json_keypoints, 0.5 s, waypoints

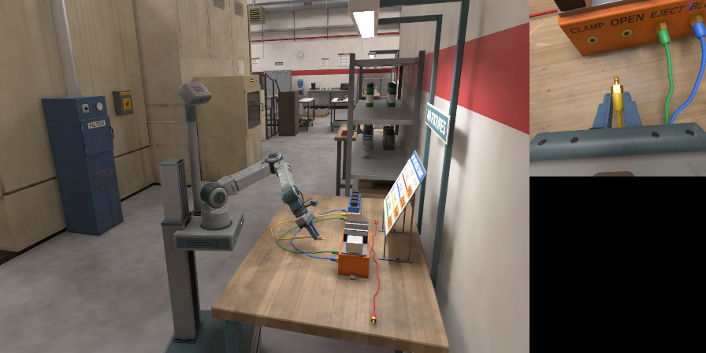R 571 -159 68, 53 -17 -83, -30 -95 1, 15. Base. Camera 505 -1682 800, -10 95 -28, 99 10 -3
{"arm": {"points": [506.6, -138.0, 167.6, 575.9, -142.3, 68.2, 565.4, -175.4, 68.4]}, "base": [0.0, 0.0, 0.000]}

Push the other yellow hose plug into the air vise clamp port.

{"arm": {"points": [560.5, -132.1, 154.3, 628.9, -134.8, 55.2, 625.2, -154.4, 55.2]}}
